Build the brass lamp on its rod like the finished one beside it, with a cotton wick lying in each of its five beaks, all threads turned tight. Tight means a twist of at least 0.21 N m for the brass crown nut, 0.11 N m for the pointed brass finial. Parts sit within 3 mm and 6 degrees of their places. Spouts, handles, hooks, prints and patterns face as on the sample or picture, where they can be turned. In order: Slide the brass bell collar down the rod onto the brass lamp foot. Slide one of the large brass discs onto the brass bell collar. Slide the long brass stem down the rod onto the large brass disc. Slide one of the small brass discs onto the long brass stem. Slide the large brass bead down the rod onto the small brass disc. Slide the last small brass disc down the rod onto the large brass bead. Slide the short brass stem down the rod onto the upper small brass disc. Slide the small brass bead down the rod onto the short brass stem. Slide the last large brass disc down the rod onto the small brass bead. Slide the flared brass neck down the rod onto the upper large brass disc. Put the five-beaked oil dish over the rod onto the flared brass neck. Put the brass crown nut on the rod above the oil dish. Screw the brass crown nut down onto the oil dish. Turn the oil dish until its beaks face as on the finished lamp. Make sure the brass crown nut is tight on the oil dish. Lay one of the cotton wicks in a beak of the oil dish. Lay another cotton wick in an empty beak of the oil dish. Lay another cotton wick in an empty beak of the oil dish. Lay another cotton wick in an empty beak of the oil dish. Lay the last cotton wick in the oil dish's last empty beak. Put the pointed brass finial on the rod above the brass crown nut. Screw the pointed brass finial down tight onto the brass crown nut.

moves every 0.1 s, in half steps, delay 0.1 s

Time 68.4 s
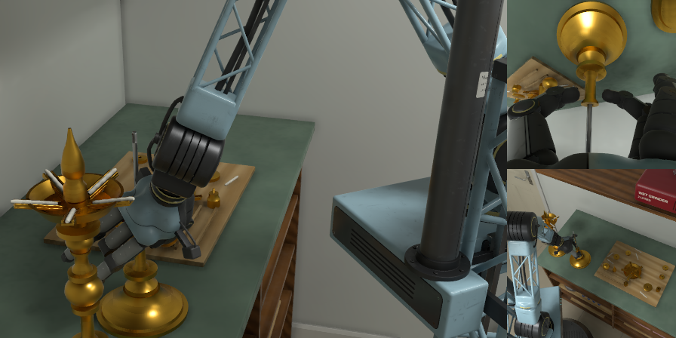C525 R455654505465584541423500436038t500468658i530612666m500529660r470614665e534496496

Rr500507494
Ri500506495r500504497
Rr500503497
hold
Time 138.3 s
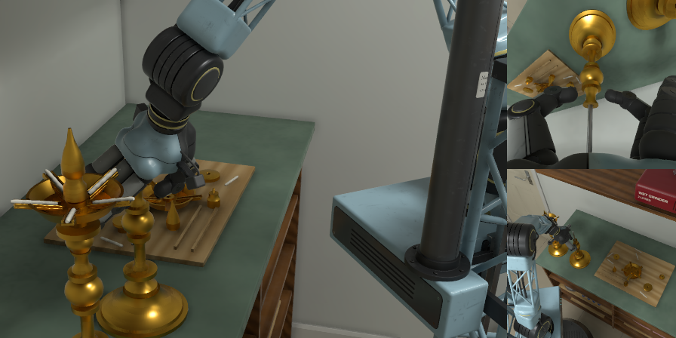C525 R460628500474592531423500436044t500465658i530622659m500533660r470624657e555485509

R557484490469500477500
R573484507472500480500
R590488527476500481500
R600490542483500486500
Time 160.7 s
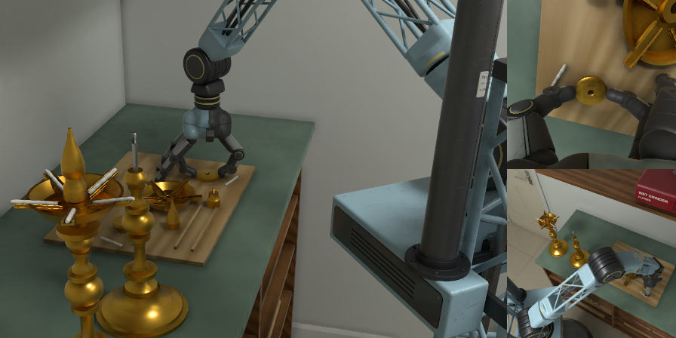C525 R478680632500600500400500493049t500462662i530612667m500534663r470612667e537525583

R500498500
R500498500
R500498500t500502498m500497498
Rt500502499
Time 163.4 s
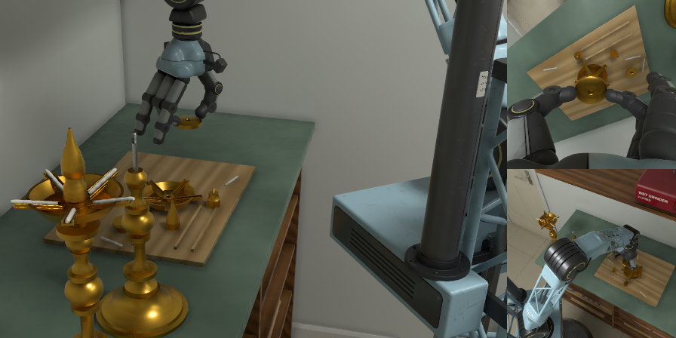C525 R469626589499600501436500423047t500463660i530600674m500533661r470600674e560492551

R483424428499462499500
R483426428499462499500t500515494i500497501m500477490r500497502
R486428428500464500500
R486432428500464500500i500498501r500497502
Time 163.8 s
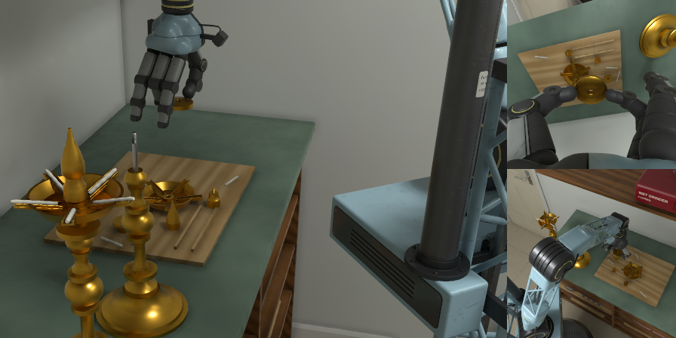C525 R466610573500600501460500408047t500463661i530597675m500533661r470597675e565487542

R484436423499462499500
R483444422499462499500
R481452421500464500500
R481460415500464500500
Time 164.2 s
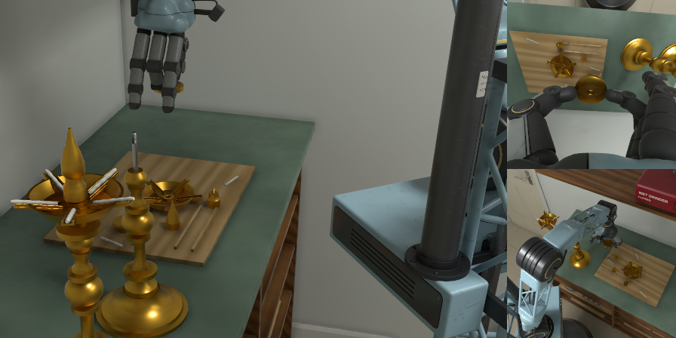C525 R463598557500600501487501401047t500463661i530596676m500533661r470595676e568484535

R481466412499462499500
R480474411499462499500
R480482408499462501500e492498477
R480488405499464501500
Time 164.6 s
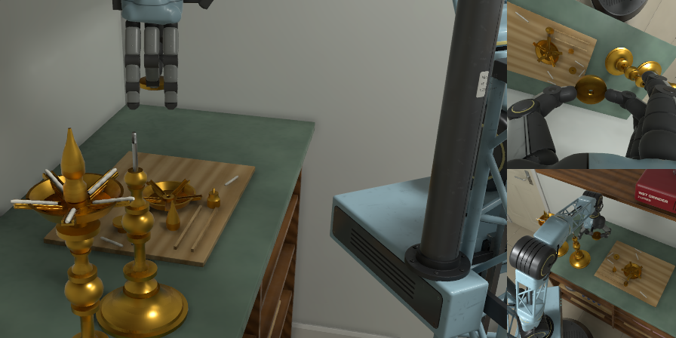C525 R459591538500600501515501401046t500463661i530595676m500533661r470595676e568483531

R480494402500464500500
R479500404499464499500
R482502409499466499500
R484502418499470501500
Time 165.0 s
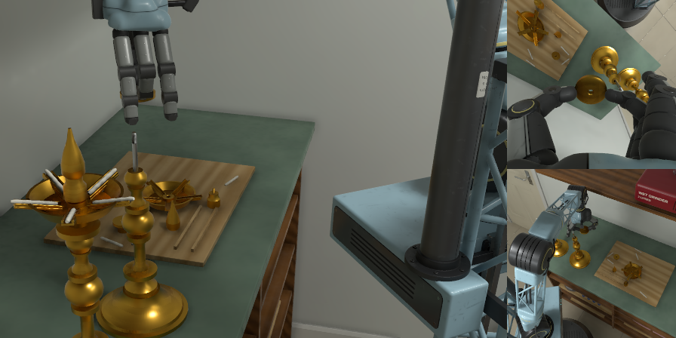C525 R454591518500600500541500409046t500463661i530595676m500533661r470595676e563485529

R487500432499474501500
R489500446499480501500
R491500462500486500500
R496500476500490500500
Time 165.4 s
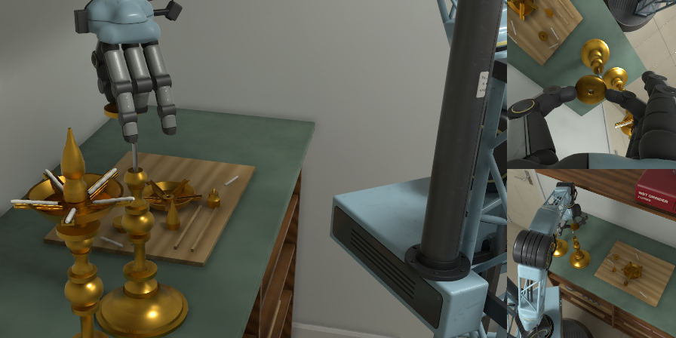C525 R452591505500600500555500416046t500463661i530595676m500533661r470595676e560486528

R500498489
R500498497
hold
hold
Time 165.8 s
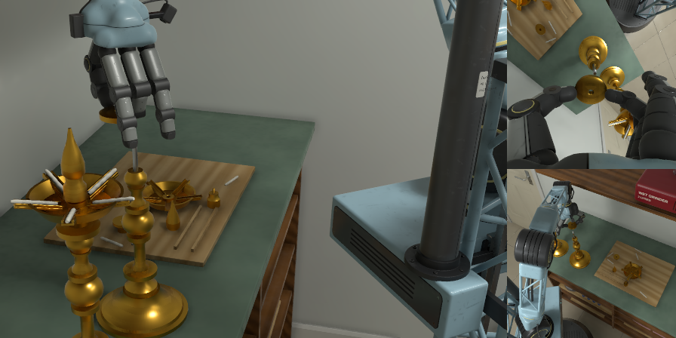C525 R451591502500600500559500419046t500463661i530595676m500533661r470595676e558486528

R500500500
hold
hold
R503498500500498500500
hold
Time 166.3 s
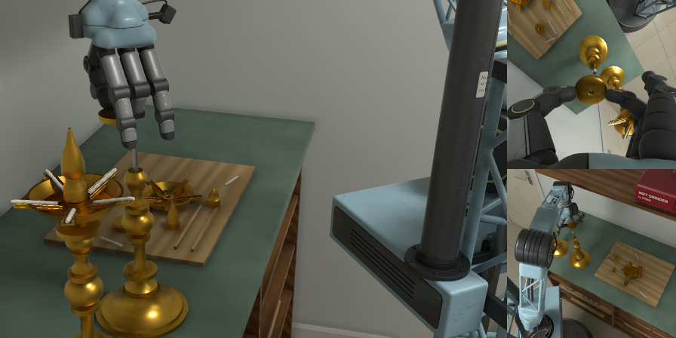C525 R451592501500600500559500419046t500463661i530595676m500533661r470595676e558486528

hold
R508502503
R518506507
R525510509
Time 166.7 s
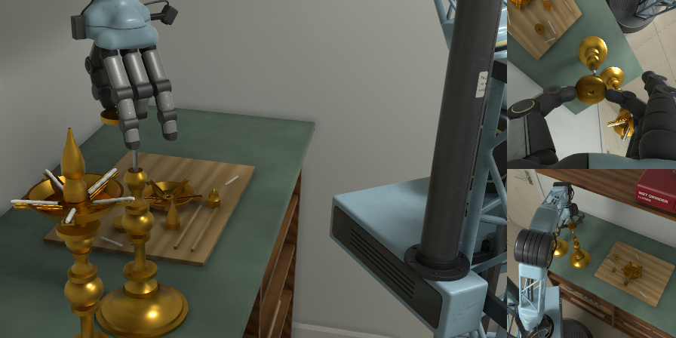C525 R453593502500600500559500419046t500463661i530595676m500533661r470595676e560485528

R525512509
R518516505
R508516503
R501516501
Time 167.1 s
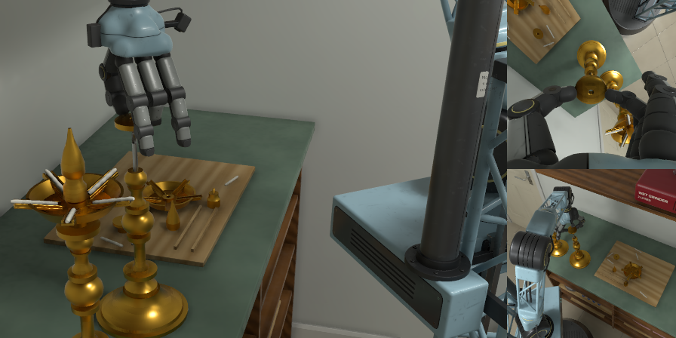C525 R457596503500600500559500419046t500463661i530595676m500533661r470595676e562485527

R500516500
R503516500
R503518500
R500528500
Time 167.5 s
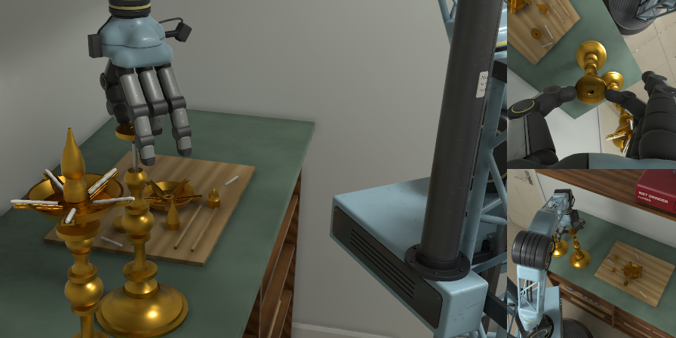C525 R457600503500600500559500419046t500463661i530595676m500533661r470595676e561485528

R500538500
R500548500
R501550499
R503540500
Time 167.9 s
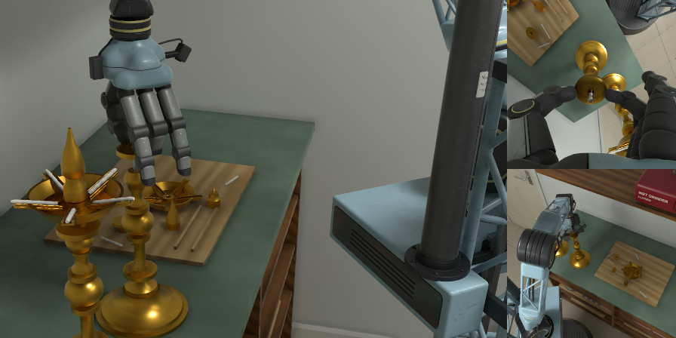C525 R457608503500600500559500419046t500463661i530595676m500532661r470595676e557487530

R501524501
R501514501
R500508500
R500504500
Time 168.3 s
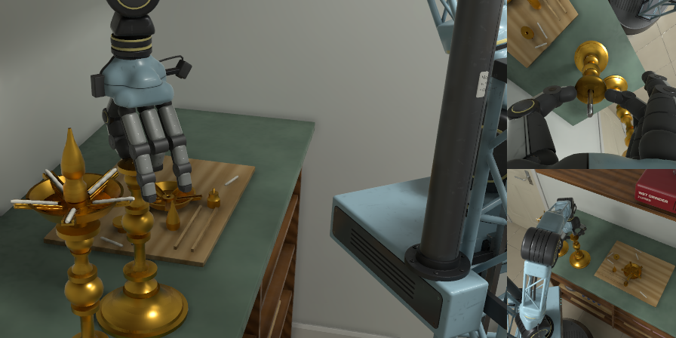C525 R457614503500600500559500419046t500463661i530595676m500533661r470595676e554488531

hold
hold
Rt500508497m500489496
Rt500500501m500499500
Rt500499501m500501500
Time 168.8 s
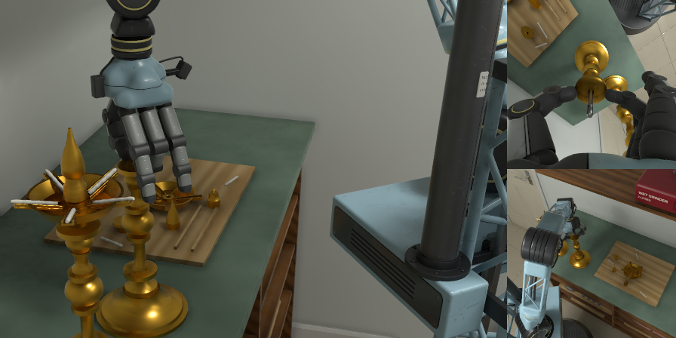C525 R457614503500600500559501419046t500463661i530595676m500533661r470595676e554488531

hold
Rt500499501m500502500
Rt500499502m500502500
Rt500492509i500502499m500506504r500502499
Rt500493508i500515492m500507508r500515491
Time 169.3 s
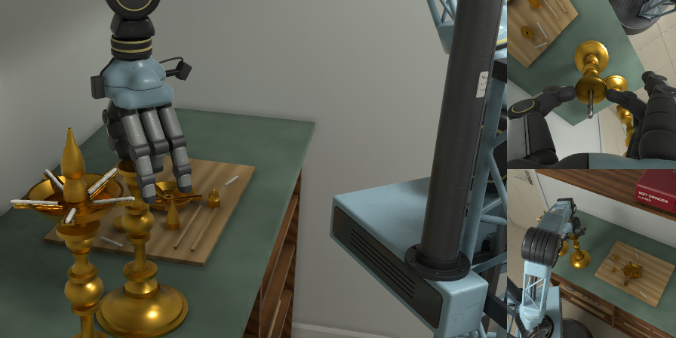C525 R457614503500600500559500419049t500462662i530595676m500534661r470595676e554488531

Rt500494506i500517491m500505507r500518489
Rt500497502i500520487m500501503r500519488
Rt500502498i500514490r500517488
Rt500500498i500511491r500512491
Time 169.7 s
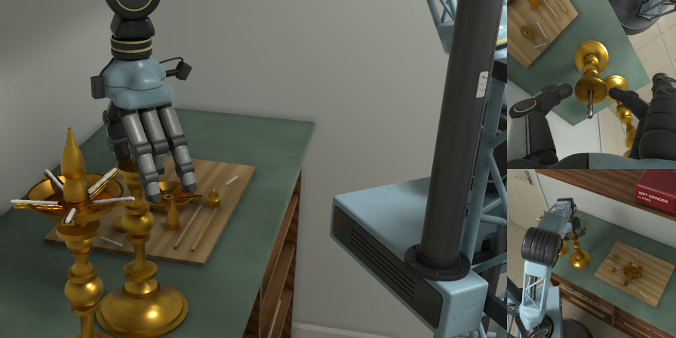C525 R457614503500600500559500419063t500454671i530614665m500541668r470614665e554488531

Rt500504496i500507494r500508494
Ri500504496
hold
Ri500502499
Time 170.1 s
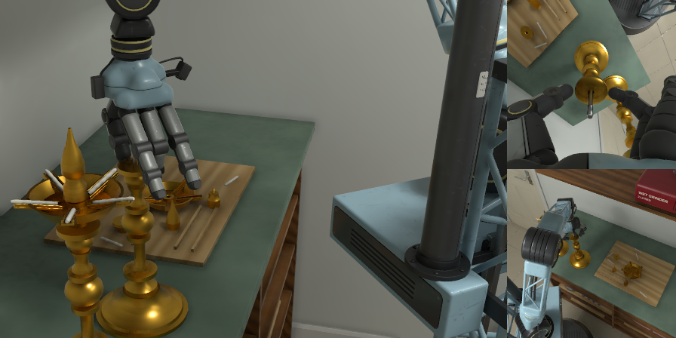C525 R457614503500600500559500419060t500457668i530623658m500540668r470625657e554488531

R506498503
R514496509
R528492520
R543488530
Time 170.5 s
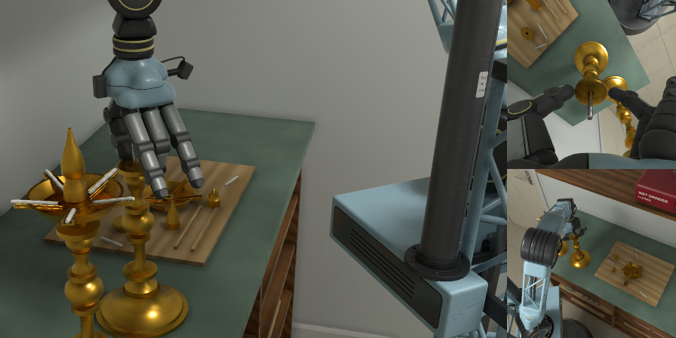C525 R459614505500600500559500419059t500458666i530625657m500540668r470624657e557487531

R552488539
R553490546500502500500
R543508553500504500500
R529532561499506499500
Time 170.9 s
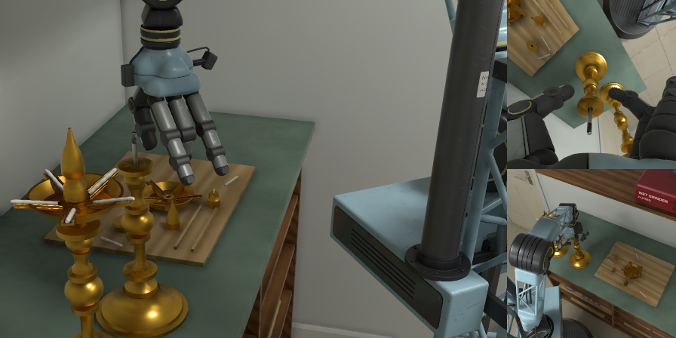C525 R468612512499600500559501419059t500458666i530625657m500540668r470624657e566483528

R510558568499508499500
R495576572501510499500
R485584570501510499500
R475582569500510500500
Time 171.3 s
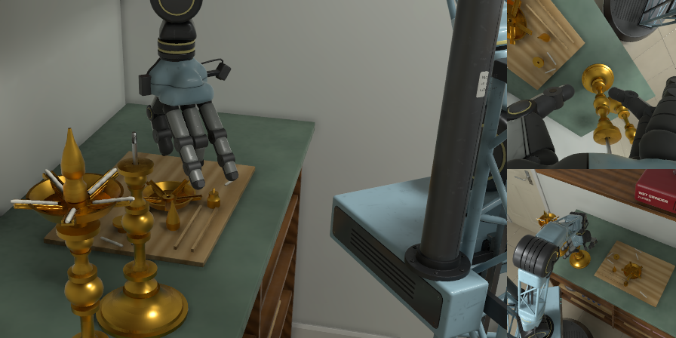C525 R470625528500600500553500415059t500458666i530625657m500540668r470624657e561487538

R468580570501512501500
R462578570501512501500
R452574569501510501500
R445570567501510501500
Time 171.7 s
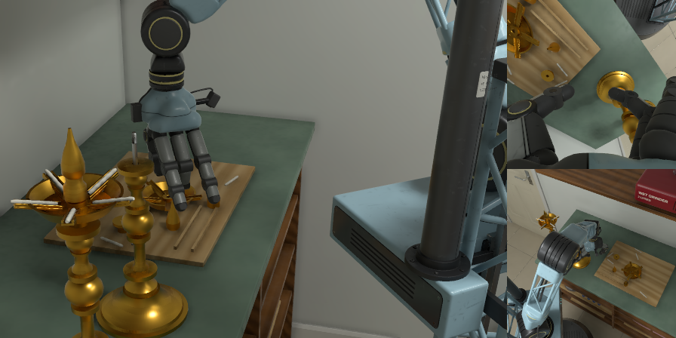C525 R464640541500600500547499412059t500458666i530625657m500540668r470624657e551495548

R438568566501512501500
R434564564501512501500e434560536
R435562563501510501500
R441556557501508501500
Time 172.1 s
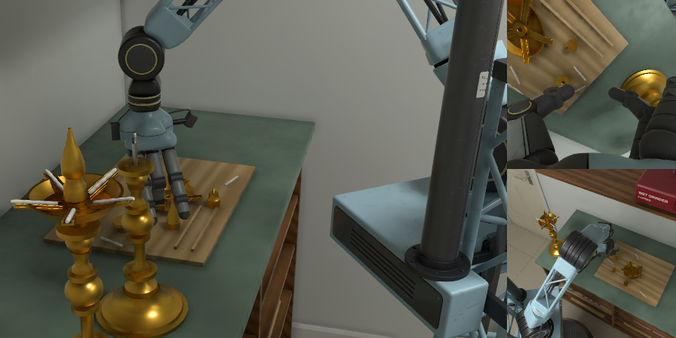C525 R452655555501600499540499408059t500458666i530625657m500540668r470624657e537507558

R450548549503508503500
R457538539503508503500
R467526526
R480514517500502503500
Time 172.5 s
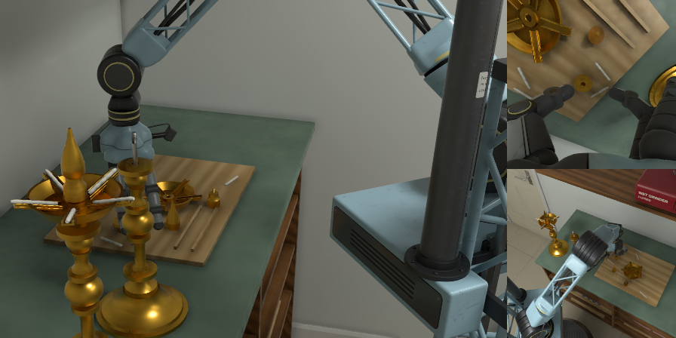C525 R440666566501600500534500406059t500458666i530625657m500540668r470624657e525521564

R493506510
R497502506
hold
hold
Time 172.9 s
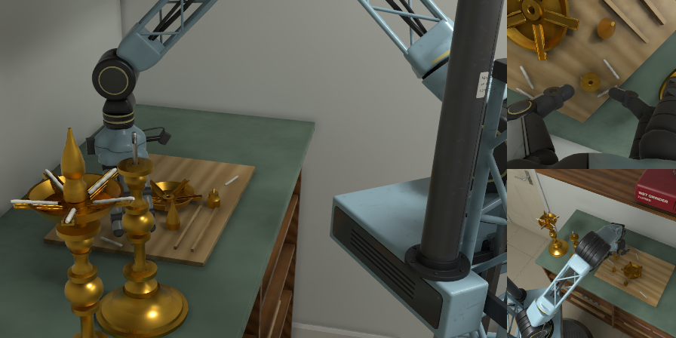C525 R438668568500600500533500406059t500458666i530625657m500540668r470624657e525522565

hold
hold
R499512501t500503495m500496495
R499524501500502500500t500505496m500497500
R499538501t500507499i500496504m500489498r500498502
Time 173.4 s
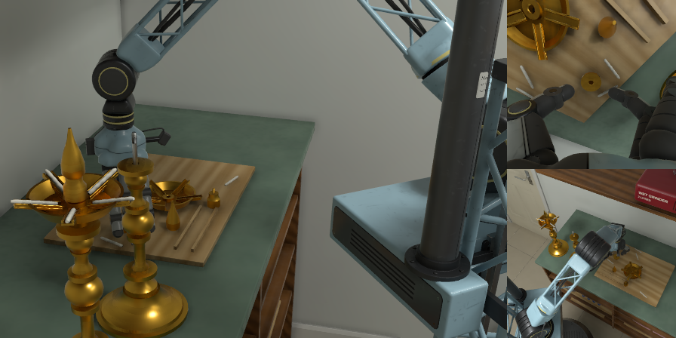C525 R438669568500600500533500406054t500460664i530625657m500538666r470624657e524523566

R500544500t500500498i500500499m500499496r500500499
R499540499t500501499i500499500m500498499
R499528499t500504500i500497503m500492497r500498501
R500514500t500499498i500502499m500502498r500504497
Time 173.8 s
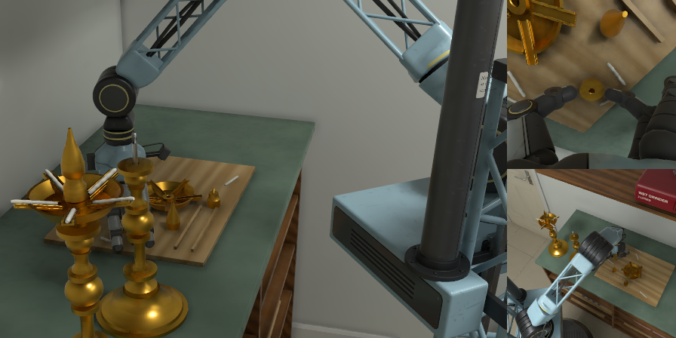C525 R438677568500600500532500405047t500463662i530623658m500534664r470621660e521527567

R503508500t500500501i500500501m500498498r500504496
R501506501t500501500i500496503m500498498r500501499
R500502500t500498499i500501498m500504500r500505496
Ri500503497r500503497
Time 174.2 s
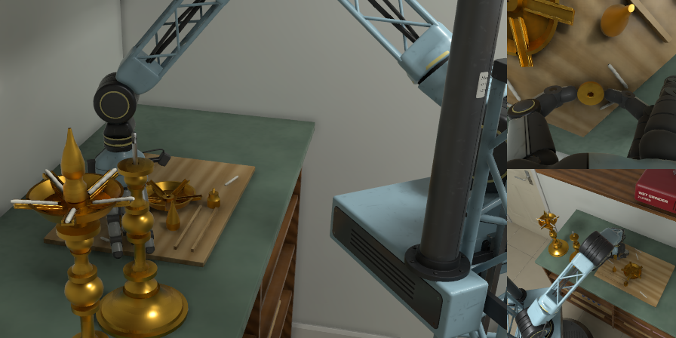C525 R438680568500600500532500405043t500465661i530621661m500530662r470618663e519528567

Rm500505500r500508493
Rt500501498m500501498r500505495
Rt500505498m500496498
Rt500508498m500492498
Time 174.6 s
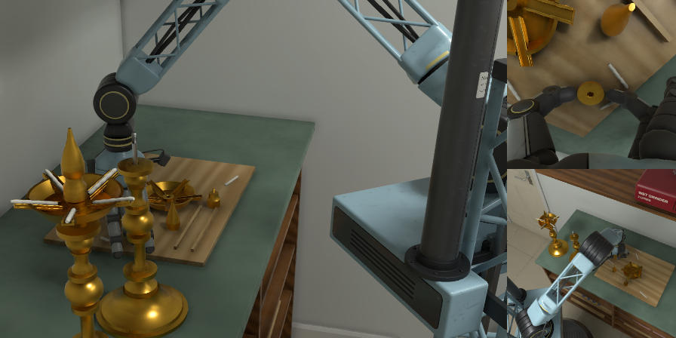C525 R438680568500600500532500405048t500464659i530625656m500535661r470622660e520528567

Rt500510499m500490499
Rt500497500m500488500
Rt500506498i500497503m500492497r500504497
Rt500512495i500493506m500485492r500501500
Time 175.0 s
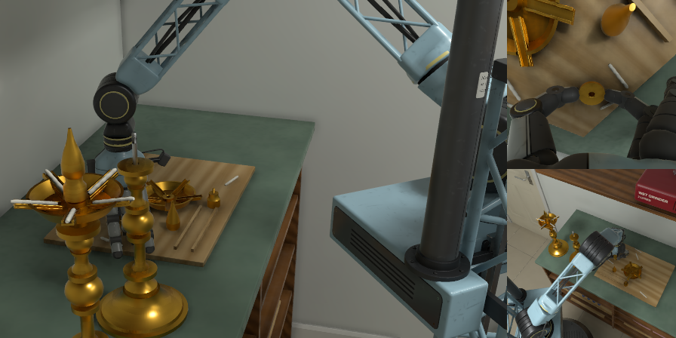C525 R438679568500600500532500405039t500466659i530625657m500528661r470619662e520528567

Rt500519492i500493506m500480488r500496503
Ri500492506r500491507
Ri500492506m500478489r500491507
Ri500492506r500495503
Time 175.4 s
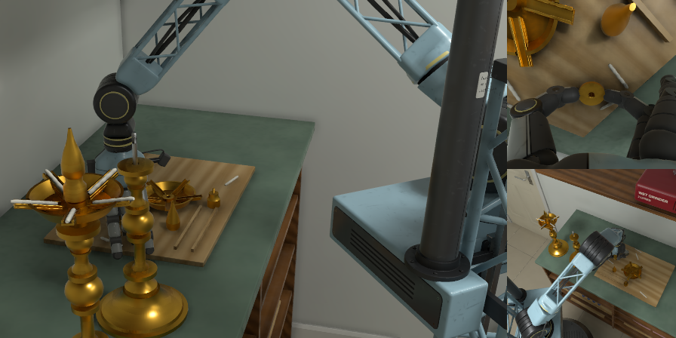C525 R438680568500600500532500405037t500469658i530617663m500529660r470612667e519528567

Ri500492505r500498501
Rt500515494i500492505m500477489r500499501
Ri500492505r500495503
R500494500i500492505
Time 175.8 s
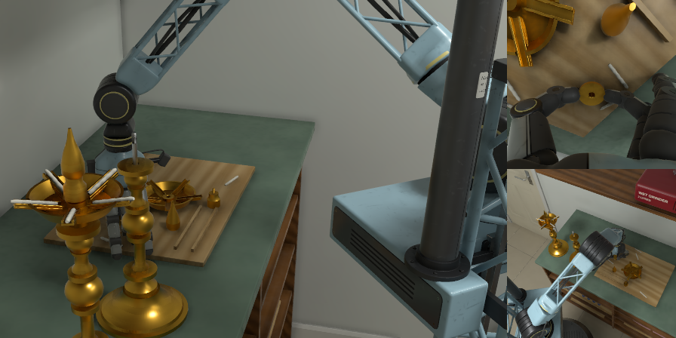C525 R438680568500600500532500405036t500469658i530608669m500529660r470609669e519528567

R500488500i500492505r500497502
R501476501r500497502
R504464499
R514448489501498499500i500499500r500499500
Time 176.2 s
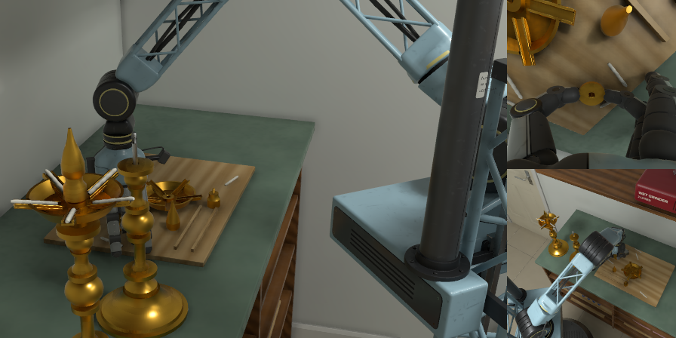C525 R438676568500600500532500405036t500469658i530599675m500529660r470604673e522526567

R529438478
R549434461500498500500
R566434453500496500500i500498501r500497501
R573434449499494499500i500497501r500495502
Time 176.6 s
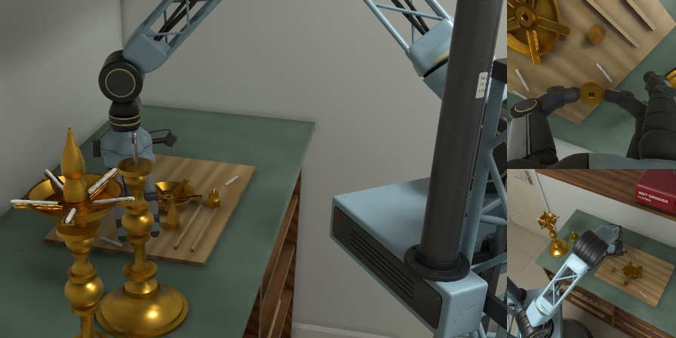C525 R445664562499600500534501406036t500469658i530598675m500529660r470603672e531513561

R574434445499494499500
R574434445499496499500r500495502
R574432445499496499500
R569430444499494499500
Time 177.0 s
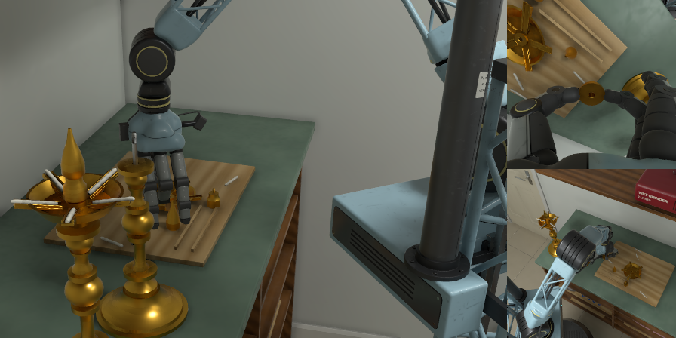C525 R461650551499600501538501407036t500469658i530595676m500529660r470597675e547499552

R563428444499494499500
R552420441499494499500
R535412441500494497500e565454432
R511406442500494497500
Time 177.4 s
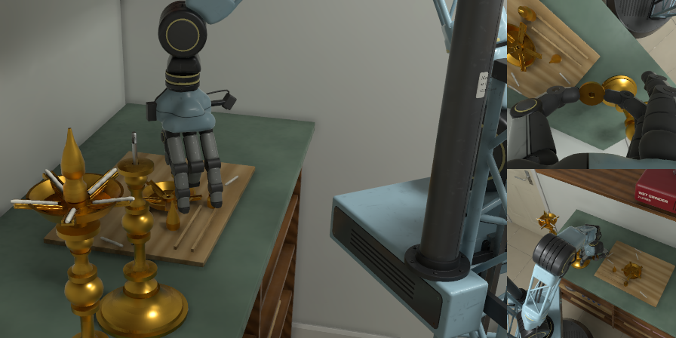C525 R474634539499600501542501409036t500469658i530595676m500529660r470596676e563487539

R487404443497494497500
R467406451
R451408458499496499500
R438412459499494499500
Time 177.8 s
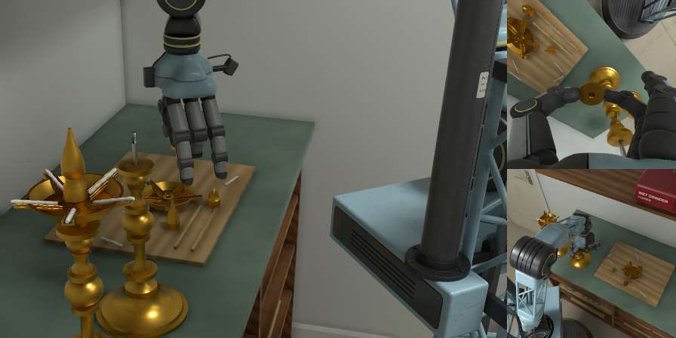C525 R470614528500600500545500410036t500469658i530595676m500529660r470596676e568483530

R433416462500494500500
R435422462500494500500
R444428457
R461444449500496500500
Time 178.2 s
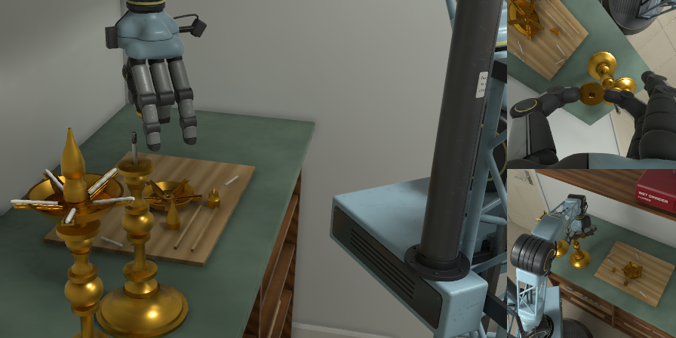C525 R457597520500600500549500413036t500469658i530595676m500529660r470596676e563485530

R478462443500496500500
R495480446499496501500
R503492455
R506498469
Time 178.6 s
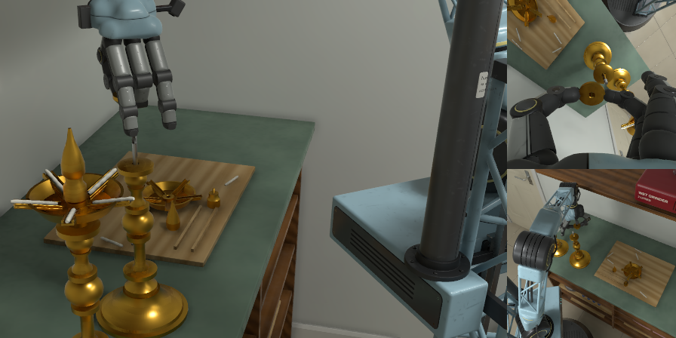C525 R453590508500600500551500414036t500469658i530595676m500529660r470596676e561485528

R503500483
R503500494
hold
R501498499
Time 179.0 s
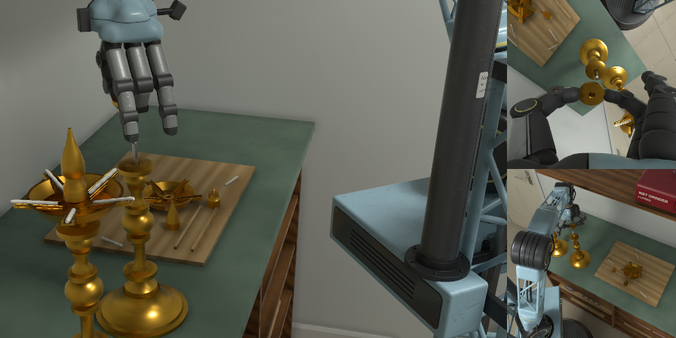C525 R454590505500600500551500414036t500469658i530595676m500529660r470596676e562485527

hold
hold
hold
R509506497
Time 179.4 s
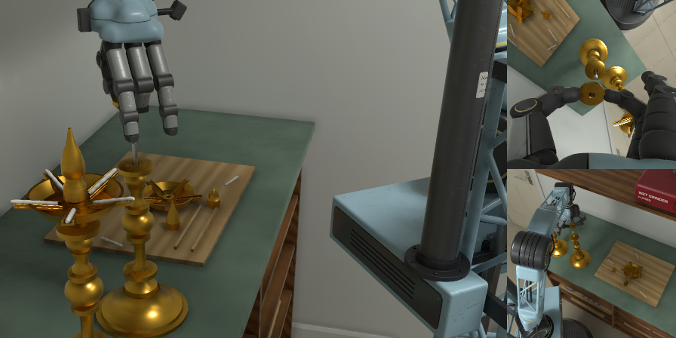C525 R454590505500600500551500414036t500469658i530595676m500529660r470596676e562485527

R513514493500498500500
R513518493
R509518494
R506518497
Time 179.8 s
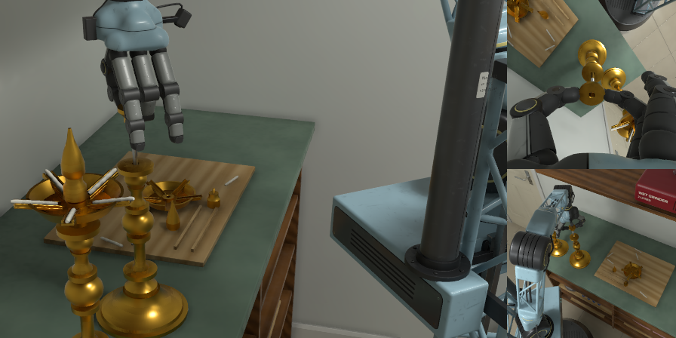C525 R456594504500600500552500414036t500469658i530595676m500529660r470596676e562485527

R504518499
R500516500
R500516500
R500516500
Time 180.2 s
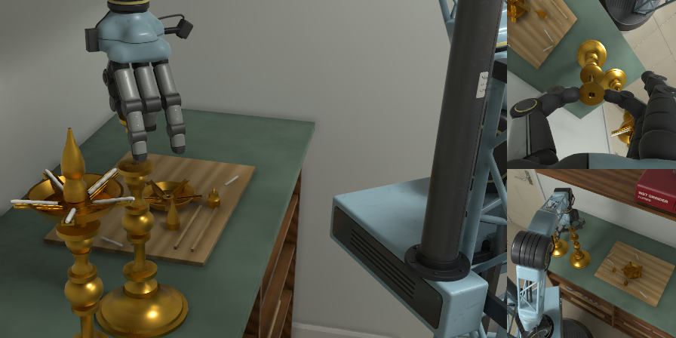C525 R456598503500600500552500414036t500469658i530595676m500529660r470596676e561485528

R501518501
R501526501
R500536500
R501538499
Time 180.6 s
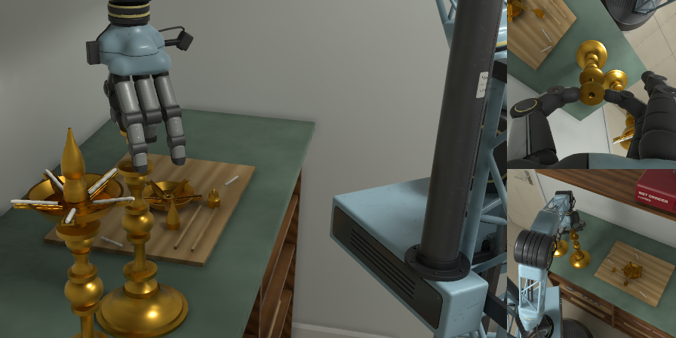C525 R456603504500600500552500414036t500469658i530595676m500529660r470596676e559486529

R501536499
R503526500
R500518500
R500512500
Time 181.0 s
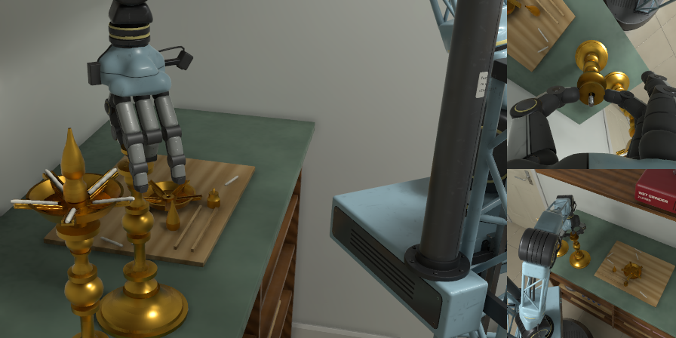C525 R456610503500600500552500414036t500469658i530595676m500529660r470596676e556488530

R501508501
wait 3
R500504500t500508497m500488495
Rt500500501m500499500
Rt500499500m500500501
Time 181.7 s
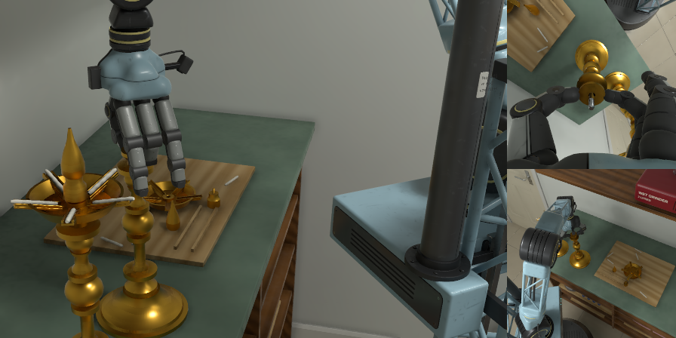C525 R456611504500600500552500414037t500469658i530595676m500530659r470596676e555488531

Rt500499500
Rt500499500m500499500
Rm500500499
Rt500495501i500502499m500504500r500502499
Rt500490507i500515492m500509506r500514492
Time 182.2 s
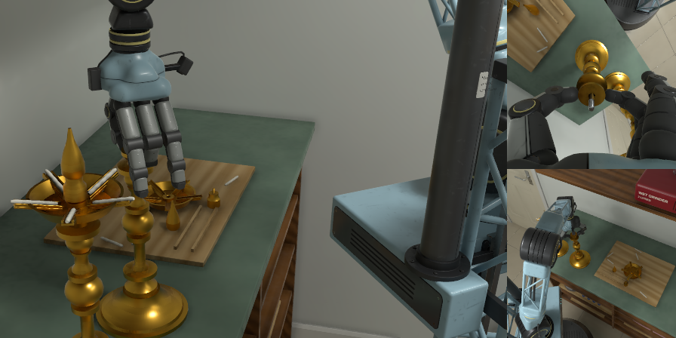C525 R456611504500600500552500414042t500466658i530595676m500532660r470596676e555488531

Rt500485512i500520489m500512512r500517491
Rt500489514i500520488m500510514r500516490
Rt500491512i500516489m500509512r500514490
Rt500492507i500510492m500509507r500512490
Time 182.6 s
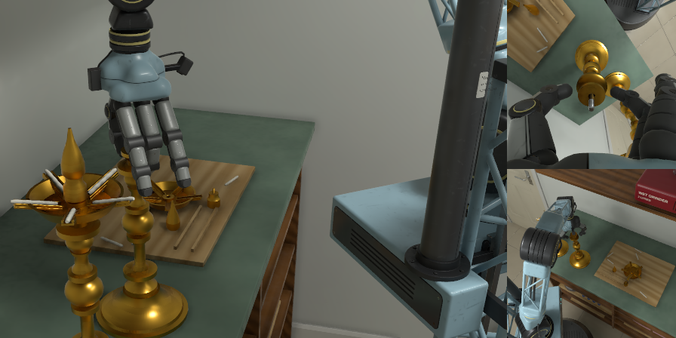C525 R456612504500600500552500414071t500452673i530617663m500546675r470614665e555488531

Rt500491503i500507494m500510503r500509493
Rt500490500m500510500
Rt500489499m500511500r500503498
Rt500488499i500501499m500512500
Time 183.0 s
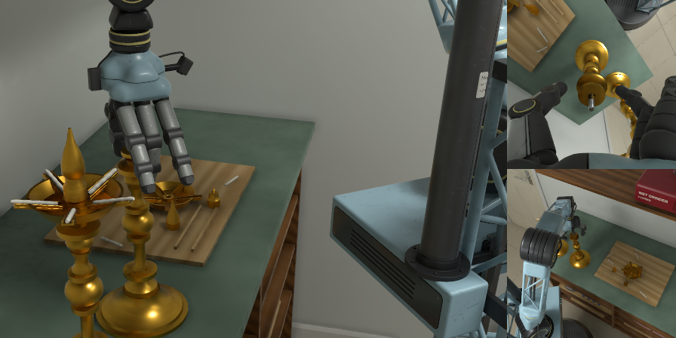C525 R456612504500600500552500414095t500440676i530624658m500558678r470624657e555488531

Rt500488500m500512500
Rt500487500m500512500
Rt500488500m500511500
Rt500489500m500511500
